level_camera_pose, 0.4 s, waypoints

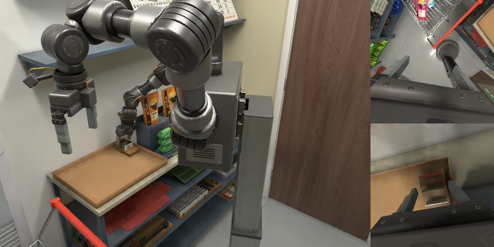R -358 907 1586, -27 94 21, 63 0 78, 76. L -241 348 634, 0 100 0, 21 0 98, 110. Base. Camera 1822, 0 45 89, 100 0 0
R411727647473594521563500578076 L440587408500600500521500598110 B500500500

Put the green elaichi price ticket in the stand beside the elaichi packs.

R411730647473594521563501578076
